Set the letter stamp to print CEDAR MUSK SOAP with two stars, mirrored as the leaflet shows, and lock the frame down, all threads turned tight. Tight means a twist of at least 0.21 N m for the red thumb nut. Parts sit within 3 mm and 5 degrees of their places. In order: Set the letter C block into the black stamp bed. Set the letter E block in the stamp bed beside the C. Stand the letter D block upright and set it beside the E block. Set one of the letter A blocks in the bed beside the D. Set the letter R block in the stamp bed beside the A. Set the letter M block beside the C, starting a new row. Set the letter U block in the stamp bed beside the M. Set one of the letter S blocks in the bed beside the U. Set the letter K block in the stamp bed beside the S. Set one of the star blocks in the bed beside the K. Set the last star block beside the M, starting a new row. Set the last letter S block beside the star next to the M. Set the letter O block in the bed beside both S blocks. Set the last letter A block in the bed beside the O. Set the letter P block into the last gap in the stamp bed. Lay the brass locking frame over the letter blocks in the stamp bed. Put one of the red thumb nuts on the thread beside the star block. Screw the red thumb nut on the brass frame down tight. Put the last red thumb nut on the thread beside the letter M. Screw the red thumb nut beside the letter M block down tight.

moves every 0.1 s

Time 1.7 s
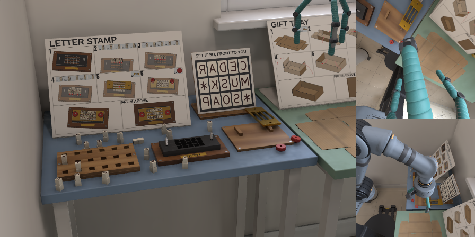C525 R596598566501600499497501600128e605498514

hold
B503501496
B512502485
B523505470
B534509456
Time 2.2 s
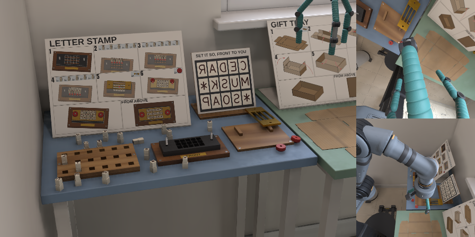C525 R597598567500600499503501600128e603498514

B544511444
B551514435
B554519430
B554523428
B551524429
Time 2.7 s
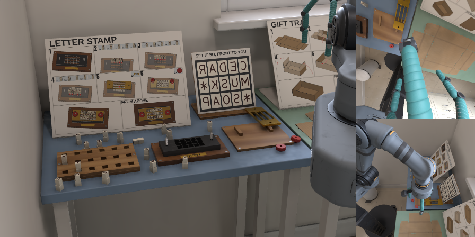C525 R599598563500600499528501596128e592498511

B546525434
B539524442
B520513452
B503503465
B498499480
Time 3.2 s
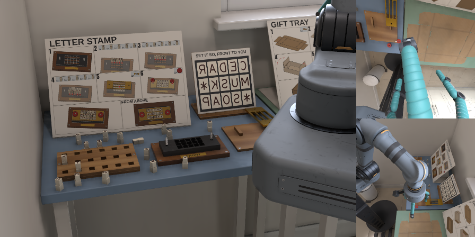C525 R605598557501600499544500590128e589497506

hold
hold
hold
hold
hold
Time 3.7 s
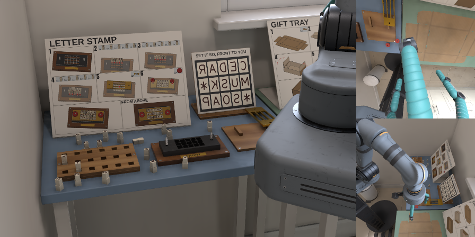C525 R607598557500600499546501589128e590498506

hold
hold
hold
hold
hold
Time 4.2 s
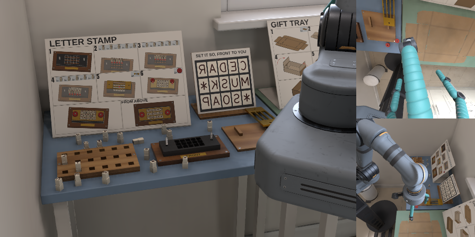C525 R608598557500600499546501589128e590498506

R500503500e500503500
R500509500e500509500
R500517500e500516500
R500523500e500521501
R500526500e500522502
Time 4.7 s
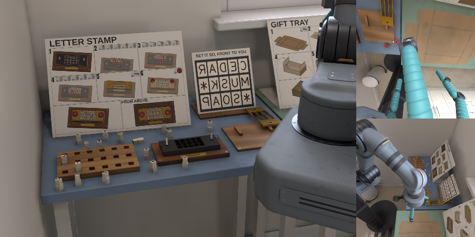C525 R608606557500600499546501589128e590504507

R500523500e500521501
R500521500e500520500
R500520500e500520499
R500520500e500520500
R500519500e500520500
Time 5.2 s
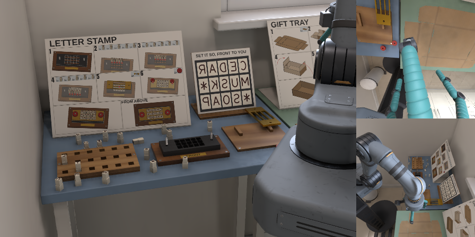C525 R608618557500600499546501589128e590515507

R500519500e500520499
R500518500e500520499
R500515500e500519498
R500508500e499513498
hold
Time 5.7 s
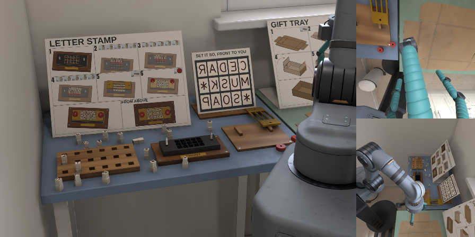C525 R608625557500600499546501589128e590525506

hold
hold
hold
R486502499500501500460
R469504498500502500460
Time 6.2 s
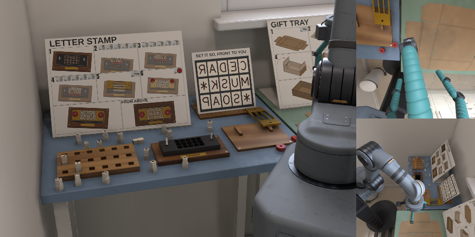C525 R604626556500600499547501588125e589525506

R451506498500503500460
R440507497500504500460
R435507496500506500460
R435507496500507501460
R435507496500507501460
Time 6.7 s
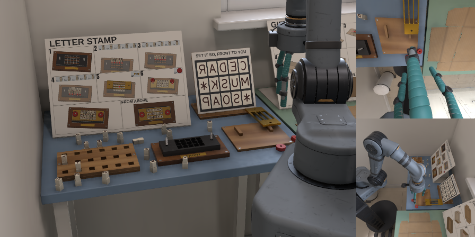C525 R571629554500600500555500583082e572523504

R435508497500508501460
R434508497500508501460
R434507496501509502460
R435507496501509502466
R435507496500509501500
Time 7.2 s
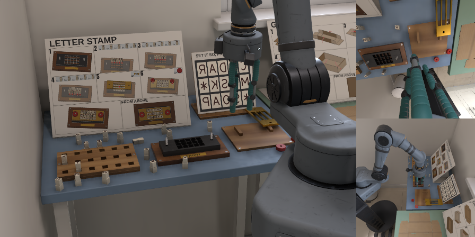C525 R535634551499600501568500573037e552524505

R434507497500509501500
R434507497500510502500
R435507497501510502500
R436507497501509501500
R435507497501509501500
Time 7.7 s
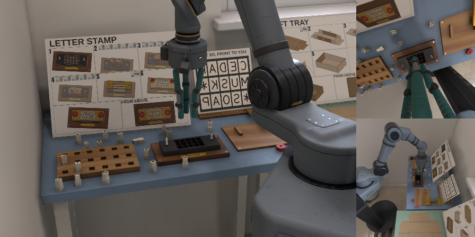C525 R499638549499600501580500560026e529529507

R434507497500509502500
R434507497500509502500
R434507497501508502500
R434507497501508502500
R435506497501507502500
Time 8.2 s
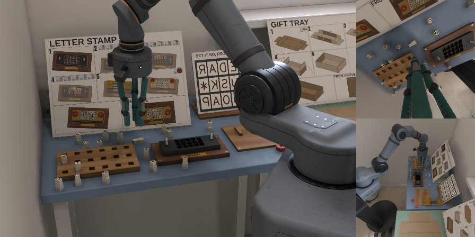C525 R467641546498600501588501547026e506540508

R435507498501506502500
R436509498501506501500
R442513499500505501500
R452516500500503502500
R472515501501502502500
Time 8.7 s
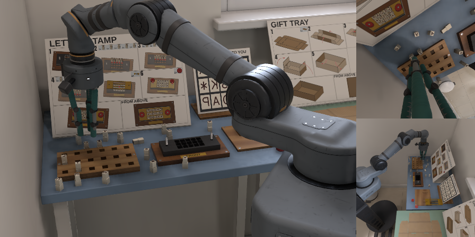C525 R433649544497600502592502538026e484563507

R490512502
R499505503
R500501503
hold
hold
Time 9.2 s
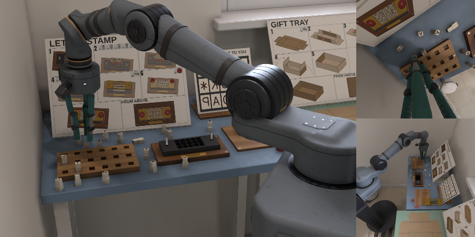C525 R432651544496600503593502538026e482567507

R501501505500502500500
R501504508500504500500
R500510507
R500514503
R500512500
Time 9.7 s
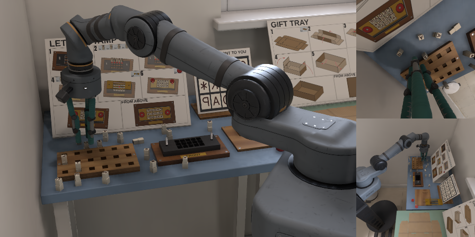C525 R433655546497600503594502534026e482571509

R500508500
R499504500
R499502500
R500501500
R500501500500500500474
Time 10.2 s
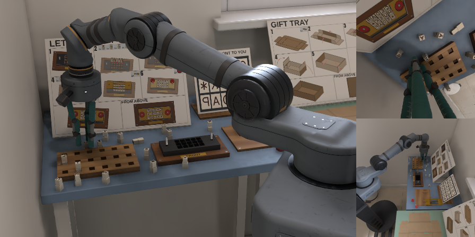C525 R432657546496600503594502535026e481571509

hold
R500500500
hold
hold
hold
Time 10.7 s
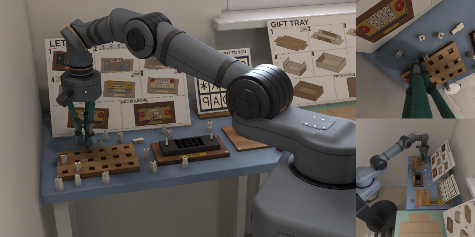C525 R432657546496600503594502535014e481572509

hold
hold
hold
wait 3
R500486500500499500500
R502472500500497500500
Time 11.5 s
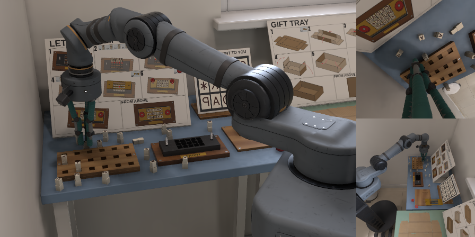C525 R432655547496600503594502535014e481571509

R509465500500492500500
R519467500500487499500
R535477501500482499500e530460505
R549488501499477498500e541459507
R560495503499472499500
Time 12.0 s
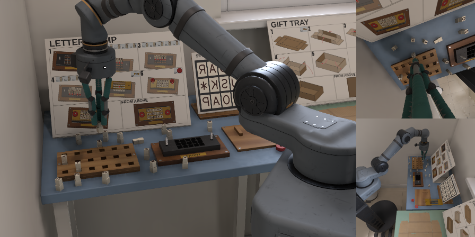C525 R446641547497600503580501560014e494552510

R563498502499467499500
R565501501499463498500
R566501501499462497500
R566501502499464498500
R566501502500465499500
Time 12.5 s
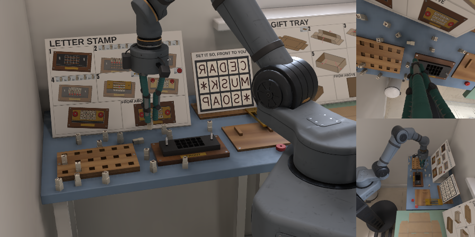C525 R477640549497600500532501595014e519536512

R565502502499468499500
R563503502499473498500
R549509502499481498500
R531515502500489499500
R515516501500495499500
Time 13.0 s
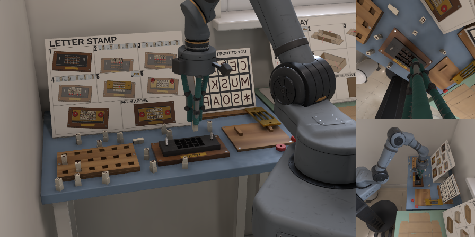C525 R509644551498600498483501599014e537532515

R505512500
R501507500
hold
hold
hold
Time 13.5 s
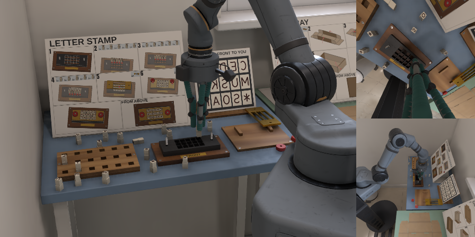C525 R511647551499600498482501598014e537533516

R499501499499499502500
R500503498499498505500
R500505498499498504500
R500505499
R500505500
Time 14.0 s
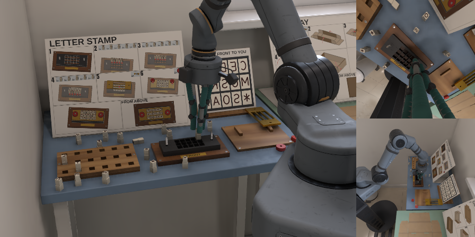C525 R511649550494600497479502598014e539533517

R500505500
R500506500
R500506500
R500505500
R500505500
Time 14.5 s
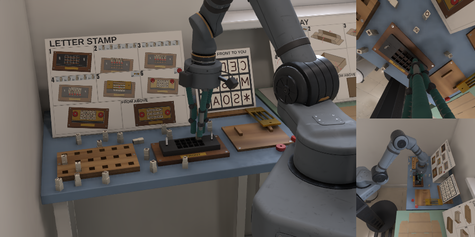C525 R511652550494600497480502598014e538535519

hold
hold
hold
R500500500500500500512
hold
hold
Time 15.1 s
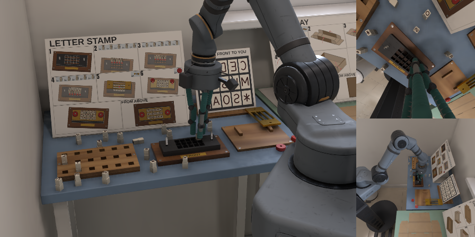C525 R511653550494600497480502598017e537535519

hold
hold
R498493499
R495485497501499500500
R482483490501496500500
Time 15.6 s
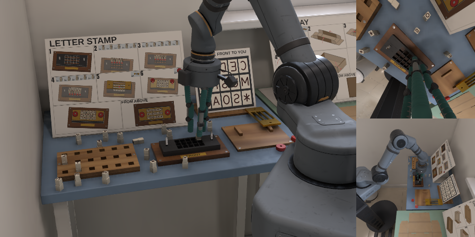C525 R510651550494600497479502598026e538533517

R467487480500494500500
R454493474501491499500
R448498470501489499500
R446500469501487499500
R446500469501485499500
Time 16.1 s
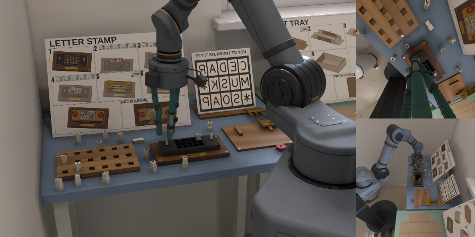C525 R486646536496600498462500592026e523533508

R446500469501485499500
R446500469501485499500
R445500469501485499500
R445500469501485499500
R446500469501487500500
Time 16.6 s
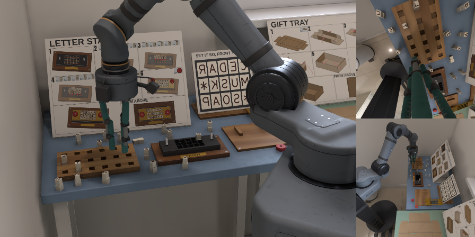C525 R457646518500600499437500578026e502539497

R447500469501488500500
R453504473500491500500
R462510479500494500500
R477512488500497501500
R491510496
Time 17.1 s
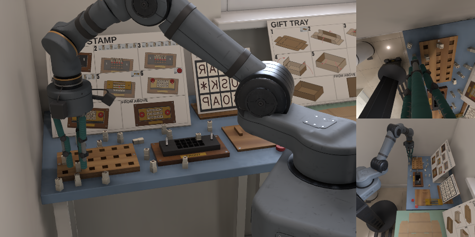C525 R435649505501600500426501568026e485549488

R499505500
hold
hold
R499507501500498500500
R499514501500497500500
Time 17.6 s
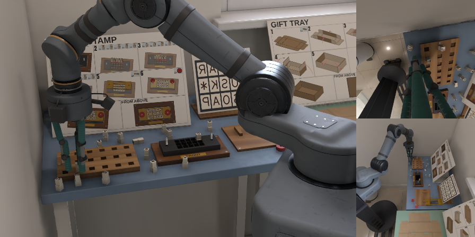C525 R434652505500600500426500567026e484550489

R499514500
R500509500
R500505500
hold
R500501500
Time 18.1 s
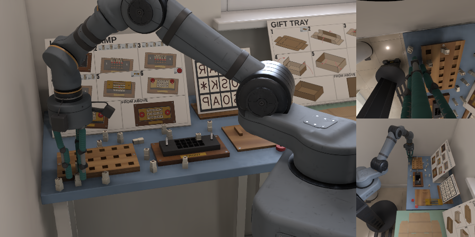C525 R434657505500600500425500566026e483552489

R500500500500500500474
hold
hold
hold
hold
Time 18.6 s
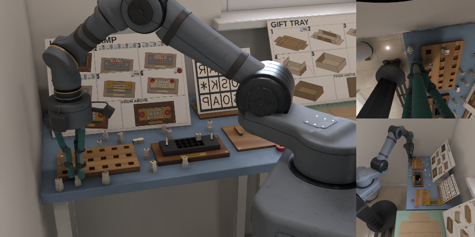C525 R434657505500600500425500566014e483552489

hold
hold
hold
R501485500500501500500
R502470501500504500500
